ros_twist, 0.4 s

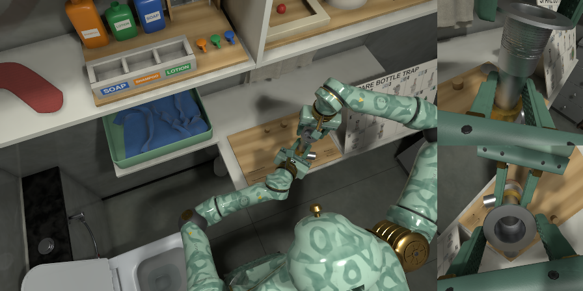R 470 -230 1068, -1 1 -100, 52 86 0, 63. L 467 -227 984, 55 -80 -23, -83 -56 0, 31. Base. Camera 163 199 1898, 41 -14 -90, -35 -94 -1

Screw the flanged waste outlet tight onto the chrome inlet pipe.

right_twist: {linear: {x: 0.001, y: 0.002, z: 0.000}, angular: {x: -0.02, y: 0.01, z: -2.00}}
right_gripper: {position: 0.053}
left_twist: {linear: {x: 0.000, y: 0.000, z: 0.000}, angular: {x: 0.00, y: 0.00, z: 0.00}}
left_gripper: {position: 0.021}
cmd_vel: {linear: {x: 0.000, y: 0.000}, angular: {z: 0.000}}
